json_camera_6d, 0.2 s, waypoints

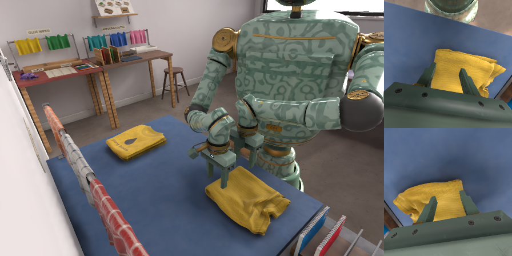R 82 168 753, 3 87 49, -62 -37 70, 54. L 190 118 834, 4 87 50, 63 37 -69, 55. Base. Camera 1376, -4 -87 -50
{"right": {"position": [0.082, 0.168, 0.753], "rotation": [-0.787, 0.322, -0.526, -0.616, -0.371, 0.695], "gripper": 0.054}, "left": {"position": [0.190, 0.118, 0.834], "rotation": [0.780, -0.337, 0.528, 0.625, 0.367, -0.689], "gripper": 0.055}, "base": [0.000, 0.000, 0.000]}

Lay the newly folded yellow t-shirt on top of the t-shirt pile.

{"right": {"position": [0.064, 0.165, 0.775], "rotation": [-0.781, 0.337, -0.526, -0.623, -0.374, 0.687], "gripper": 0.054}, "left": {"position": [0.171, 0.114, 0.856], "rotation": [0.778, -0.340, 0.528, 0.627, 0.368, -0.687], "gripper": 0.055}, "base": [0.000, 0.000, 0.000]}
